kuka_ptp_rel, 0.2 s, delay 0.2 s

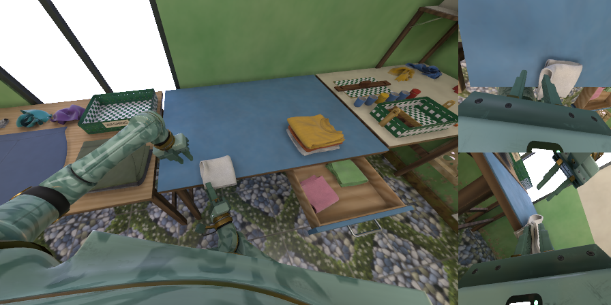R joints 6 2 -64 74 -111 -42 -120, 359 128 803, 83 56 5, 9 -21 97, 16. L joints 29 44 -33 112 90 -105 -87, 437 231 863, 13 -26 -96, 32 -90 29, 32. Torso joints 345. Base. Head 9 54. Camera 135 11 1371, 58 9 -81, 15 -99 0

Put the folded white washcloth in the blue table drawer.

R: PTP_REL {A1 -1.80, A2 1.74, A3 -0.12, A4 2.42, A5 -0.48, A6 -0.34, A7 -2.39}
R: GRIP(32.5)
